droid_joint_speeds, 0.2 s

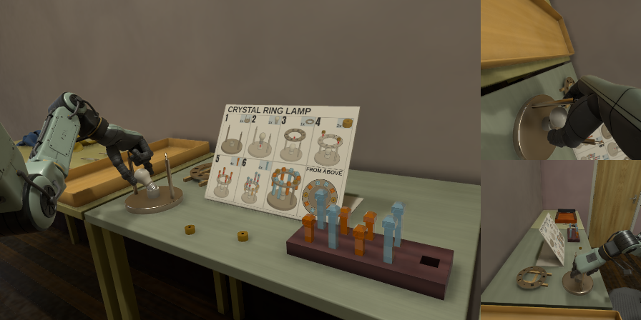R joints -59 21 96 -37 -89 9, 487 423 85, 24 -38 -89, 85 53 0, 40, tips 19 16 149, 20 97 150, 7 53 90, -14 49 80. Torso joints 630. Base. Camera 155 -530 397, 56 77 -29, 79 -61 -9

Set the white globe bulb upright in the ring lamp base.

[0.00, 0.00, 0.00, 0.00, 0.00, 0.00, 0.73, -0.001, 0.041, 0.000, 0.000, -0.036, 0.000, 0.000, 0.000, 0.000, 0.000, 0.000, 0.000, 0.000, 0.000, 0.000, 0.00]
